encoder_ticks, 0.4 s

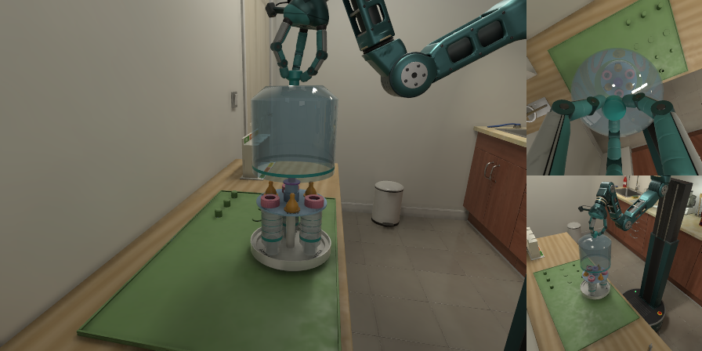R joints -3 53 103 18 -108 162, 615 62 440, 18 -1 -98, -83 -54 -15, 29, tips 0 -23 152, 20 11 152, -20 12 152. Torso joints 836. Base. Camera 581 749 421, 14 -94 -30, -99 -15 -1
2008,2651,3215,2255,818,3890,29,0,-23,152,20,11,152,-20,12,152,836,0,0,2048

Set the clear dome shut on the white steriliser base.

2010,2573,3234,2250,882,3867,14,0,-8,145,3,-3,142,-3,1,142,836,0,0,2048
